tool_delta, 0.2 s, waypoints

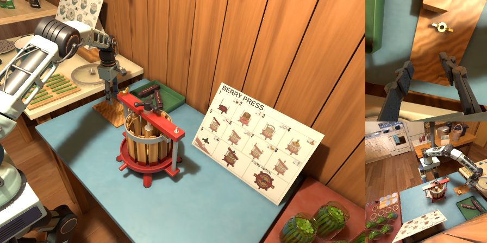R -292 723 978, -1 100 -1, -23 -1 -97, 56. Base. Camera 787, 5 66 75, 100 -7 0

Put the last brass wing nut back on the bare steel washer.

R513509499500499512500
